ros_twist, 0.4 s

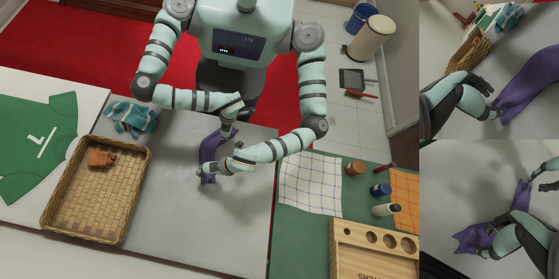R 343 36 41, -51 7 -86, 85 -11 -52, 30, tips 13 18 105, 18 61 105, 3 61 105. L 546 -3 54, 0 0 -100, -22 98 0, 33, tips 13 -17 105, 18 -62 106, 3 -62 106. Base. Camera 798 -2 883, -42 -3 -91, -20 98 6

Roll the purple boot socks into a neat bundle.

right_twist: {linear: {x: 0.011, y: -0.022, z: 0.057}, angular: {x: 0.02, y: -0.21, z: 0.63}}
right_gripper: {position: 0.042}
right_thumb: {thumb_x: 0.000, thumb_y: -0.003, thumb_z: 0.000}
right_index: {index_x: 0.000, index_y: 0.003, index_z: 0.000}
right_middle: {middle_x: 0.000, middle_y: 0.002, middle_z: 0.000}
left_twist: {linear: {x: 0.002, y: 0.082, z: 0.065}, angular: {x: 0.00, y: 0.01, z: 0.67}}
left_gripper: {position: 0.040}
left_thumb: {thumb_x: 0.000, thumb_y: 0.000, thumb_z: 0.000}
left_index: {index_x: 0.000, index_y: 0.000, index_z: 0.000}
left_middle: {middle_x: 0.000, middle_y: 0.000, middle_z: 0.000}
cmd_vel: {linear: {x: 0.000, y: 0.000}, angular: {z: 0.000}}
